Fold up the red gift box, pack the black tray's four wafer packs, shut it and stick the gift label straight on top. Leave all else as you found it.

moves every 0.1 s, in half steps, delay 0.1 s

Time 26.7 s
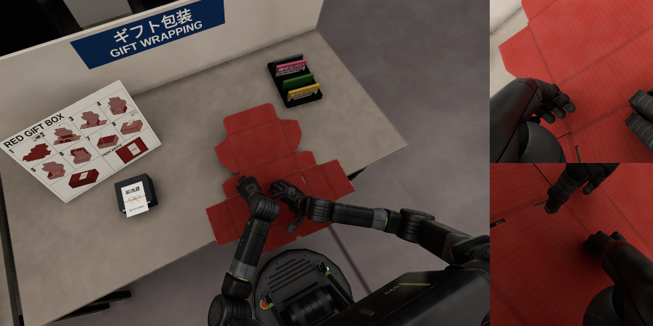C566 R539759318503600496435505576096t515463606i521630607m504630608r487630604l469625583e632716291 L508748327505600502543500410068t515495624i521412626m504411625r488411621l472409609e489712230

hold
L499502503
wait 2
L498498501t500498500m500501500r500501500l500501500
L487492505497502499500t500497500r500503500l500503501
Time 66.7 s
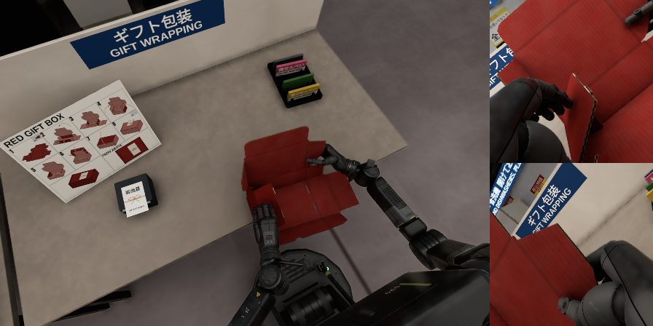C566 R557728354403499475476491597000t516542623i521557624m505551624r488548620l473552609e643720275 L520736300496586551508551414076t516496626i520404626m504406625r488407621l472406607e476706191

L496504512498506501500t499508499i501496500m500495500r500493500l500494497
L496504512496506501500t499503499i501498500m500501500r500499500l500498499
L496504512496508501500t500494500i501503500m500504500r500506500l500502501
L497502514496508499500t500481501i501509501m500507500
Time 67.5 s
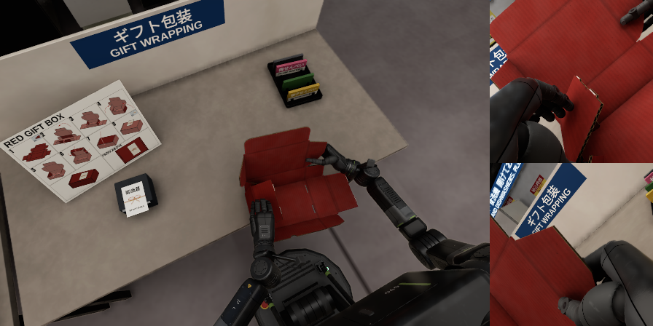C566 R557728354403499476476491597000t516542623i521556624m505551624r488548620l473552609e643720275 L518737304500588548500548412058t513484625i520411627m504412625r488408622l472407608e470702196

L503504501482518502500t503489497i501512498r500508500l500507502
L504506501477518502500t502496499i501508499r500511500l500510501
L503510501469520503500t502503500i501502500m500500501
L500510500460520506500t501504501i501500501
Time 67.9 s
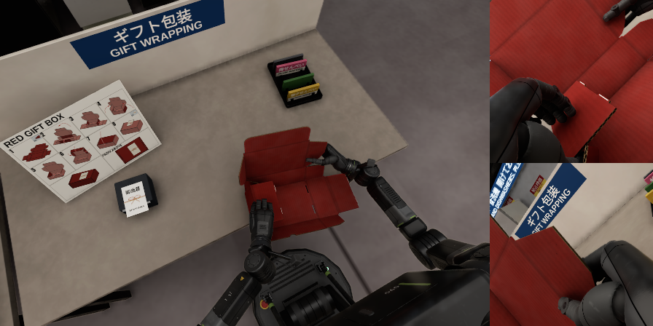C566 R557728354403499476476491597000t516542623i521556624m505551624r488548620l473552609e643720275 L518738304504592538490538408046t515480624i520418625m504418624r488416622l473414610e464697201

L500506494450520509500t500503500i501498500m501498501
L499502490443524514500t498501500i500497500
L495496487448534514500t498499500m501499501
L492496484458542513500t497500500i500498500
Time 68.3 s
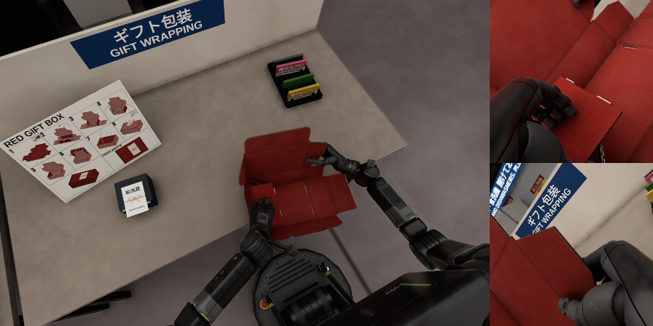C566 R557728354403499475476491597000t516542623i521556624m505551624r488548620l473552609e643720275 L518738302501600509475509404059t518490625i521417626m503415624r488419622l472417609e458687216

L486500486471550508500t498499500i500501500m501503501r500502500l500503500
L482502492483558506500t499504500i500497500m501499501r500493500l500494500
L480508499494562500500t500506500i500495500m501496502r500490500l500491500
L484508502499548496500t500506500
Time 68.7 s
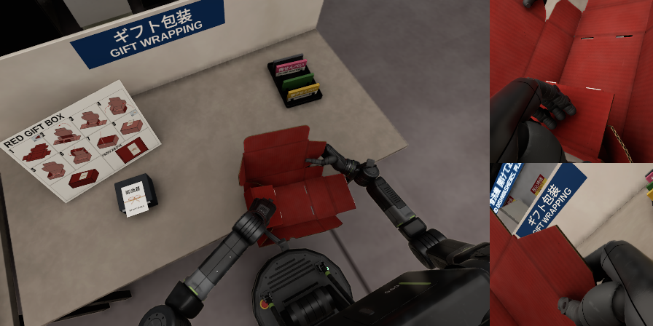C566 R557728354403498475475491596000t516542624i521556624m505550624r488548620l473552609e643720275 L516737300492599491443488419060t515490625i521416626m504414624r488419622l472417609e455678226

L489506500499524498500m500495502
Lm500495501l500499500
Lm500494501
R500498500500500500500 L500498500500500500500
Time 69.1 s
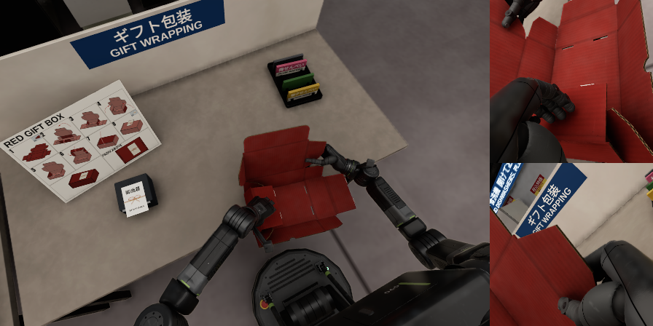C566 R557728354403498475475491596000t516542623i521556624m505550624r488548620l473552609e643720275 L514737301492599494427490433068t515496625i521411626m504413625r488410622l472409609e454676226

Lm500494501
hold
hold
L499502498
L499504498498502501500t500499500i500501500m499499500r500502500l500502500
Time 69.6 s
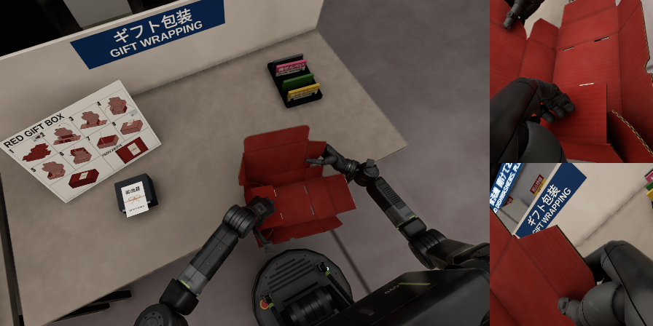C566 R557728354403498475476491597000t516542624i521556624m505550624r488548620l473552609e643720275 L514737301492600494427490433071t515496625i521411626m504409626r488410622l472409609e454675226

R499498496502500499500 L494514502499522496500t500496500i500504500m500504500r500504500l500503501
R498498494504498499500 L488526508501548491500r500505500l500503500
L491534510504550488500t500496500i500504500m500505500l500501499
L496538508503536486500i500501500m500501500r500505500l500503499
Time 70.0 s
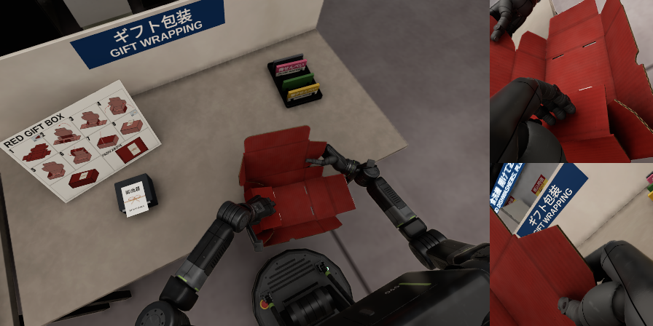C566 R557728354403499475475490596000t516542623i521556624m505550624r488548620l473552609e643720274 L513739302496600497414495450063t515492625i521415626m504414625r488414622l473415610e454676228

R499500496500500500500 L501536502499520490500t501486499i500507500m500503500
R499500496 L501532497496512495500t501478497i500512499m500506500r500504500l499502498
L501528496494508500500t501487499i500507500m500504500r500502500
L501528491491506503500t500502500i500499500m500501500
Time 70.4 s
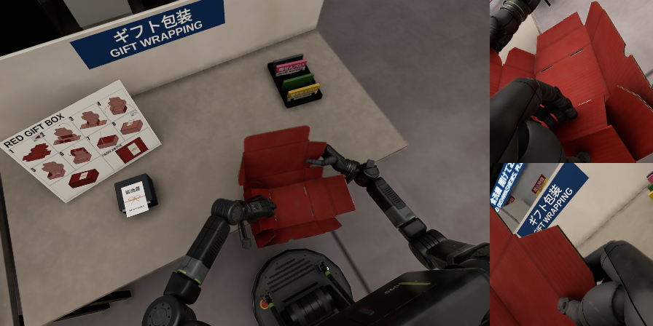C566 R557728354403499475475490596000t516542624i521557624m505550624r488548620l473552609e643720274 L514745303503600498407502463042t516477623i521423625m504417625r488418621l473418609e457680230

Rt493524488i499491497 L501530491490504501500t499507501i500496500m500499500
L500536487488502502500i500496500m500499501
L498532488489500504500t500495500i500505500m500507500r500501500l500505500
L496526489489500506500r500501500l500507500
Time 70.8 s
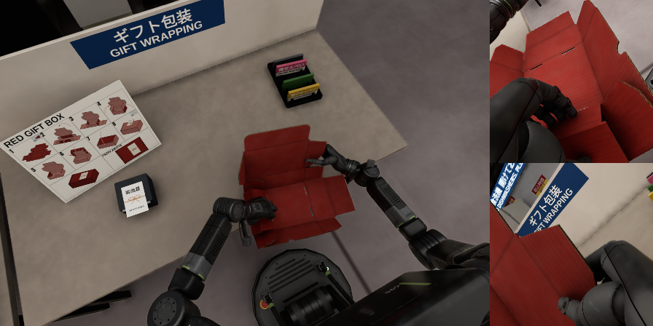C566 R557728354403498475475490596000t516542623i520557624m505551624r488548620l473552609e643720274 L515749303502600492406499465052t515485624i521421625m504415625r488416621l472420609e459681233

L491526486487500507500
L488530485488500508500l500502501
L486530486486500509500l500502501
L486532484487500511500
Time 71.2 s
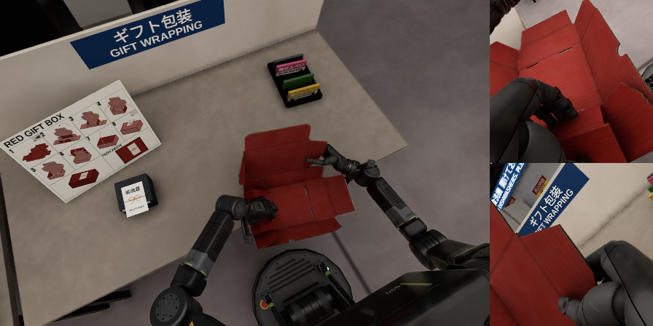C566 R557727354403498475475489596000t516542623i520557624m505551624r488548620l473552609e643720274 L515749302499599489406496466052t514486624i521422626m504416625r488415621l472423609e460681235

L483532483488500513500r500501501l500501500
L482534481486500514500
L481534481
L481534481487500511500
